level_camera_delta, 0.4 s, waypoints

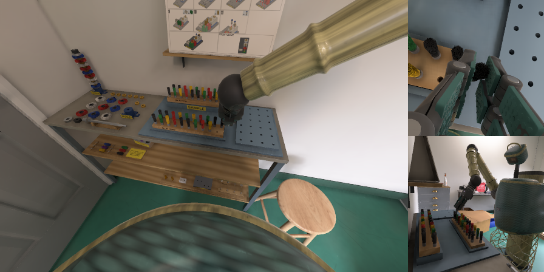R 105 370 442, 12 83 54, 98 0 -21, 13. Base. Camera 486, 0 73 68, 100 0 0

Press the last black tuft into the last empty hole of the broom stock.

R454517492500499501487
